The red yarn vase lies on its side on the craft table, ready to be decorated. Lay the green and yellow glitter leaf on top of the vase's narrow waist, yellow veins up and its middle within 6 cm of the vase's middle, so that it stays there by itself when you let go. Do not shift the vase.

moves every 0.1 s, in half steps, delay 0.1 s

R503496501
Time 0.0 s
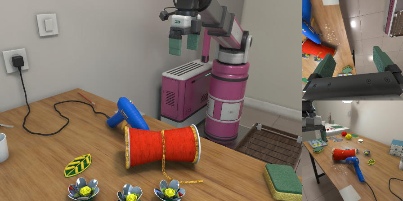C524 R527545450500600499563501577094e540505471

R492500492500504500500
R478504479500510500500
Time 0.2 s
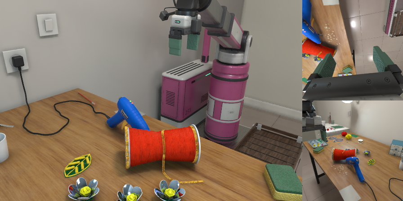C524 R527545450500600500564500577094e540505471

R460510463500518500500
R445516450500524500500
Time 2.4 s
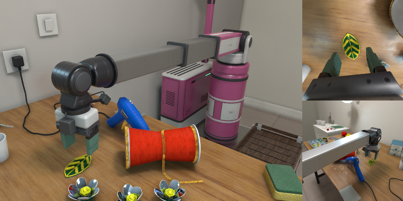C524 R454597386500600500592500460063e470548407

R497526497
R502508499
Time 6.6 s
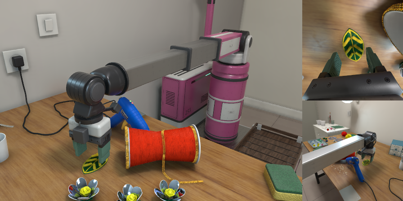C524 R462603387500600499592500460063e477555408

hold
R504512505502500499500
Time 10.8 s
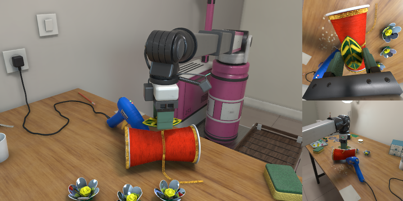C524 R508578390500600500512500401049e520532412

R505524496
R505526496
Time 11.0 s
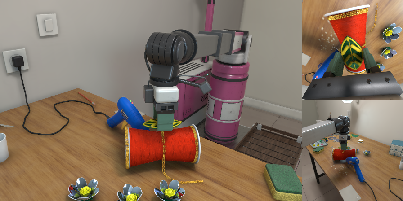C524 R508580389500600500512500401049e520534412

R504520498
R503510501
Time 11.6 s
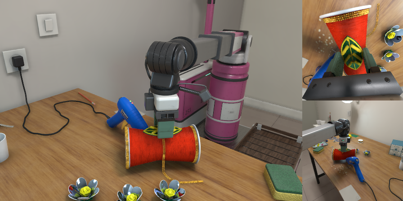C524 R508584389500600500512500401049e520538411

hold
R501496502500500500517
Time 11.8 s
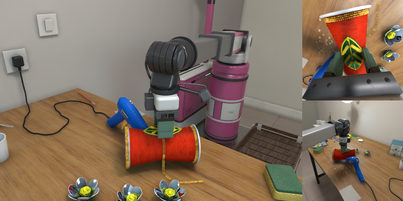C524 R508584389500600500512500401049e520538411

hold
hold
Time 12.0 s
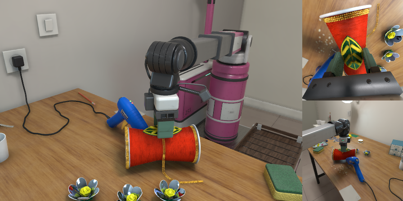C524 R508584389500600500512500401049e520538412

hold
R502494499
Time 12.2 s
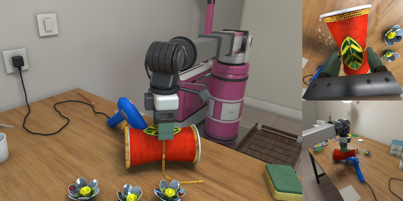C524 R508584389501600500512500401066e520538412

R502482499
R503466501500500500528
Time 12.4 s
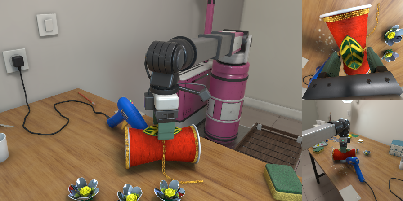C524 R508583389501600500512500401066e520538412

R504448505
R506436508
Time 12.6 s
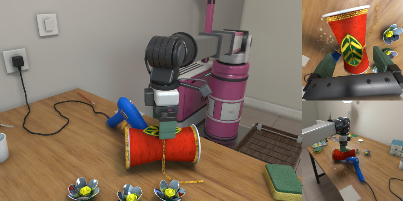C524 R508580389501600500512500401094e520535411

R507430512
R509432516
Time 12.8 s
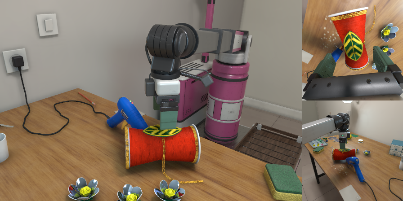C524 R509573390501600500512500401094e520530412

R510442518
R510456518
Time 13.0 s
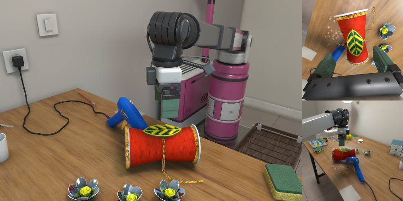C524 R509568391501600500512500401094e521524413

R507478510
R504490505
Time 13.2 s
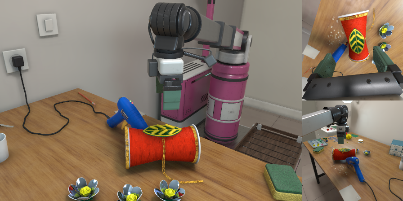C524 R510563393501600500512500401094e522519415

hold
hold
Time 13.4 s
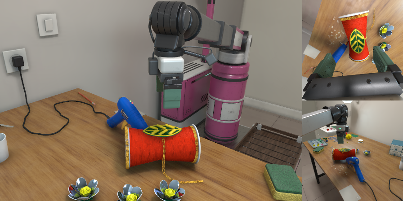C524 R510563393501600500512500401094e522519416

hold
hold
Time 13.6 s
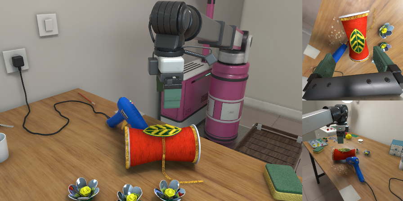C524 R510563393501600500512500401094e522519416

hold
hold
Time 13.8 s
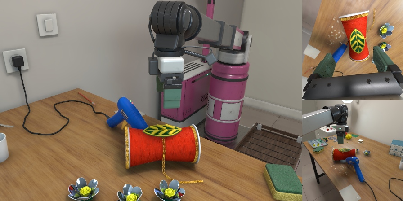C524 R510563393501600500512500401094e522519416

hold
hold
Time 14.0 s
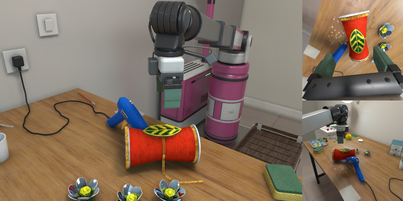C524 R510563393501600500512500401094e522519416

hold
hold
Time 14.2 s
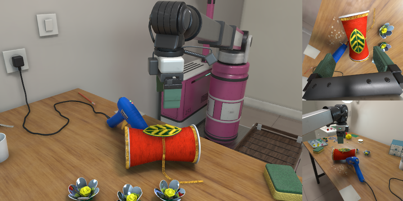C524 R510563393501600500512500401094e522519416

hold
hold
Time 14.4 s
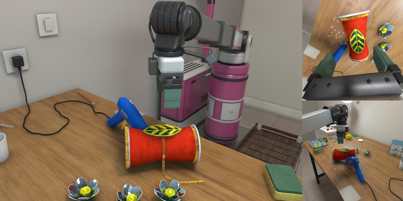C524 R510563393501600500512500401094e522519416

hold
hold
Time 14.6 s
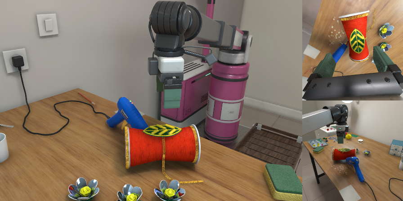C524 R510563393501600500512500401094e522519416

done
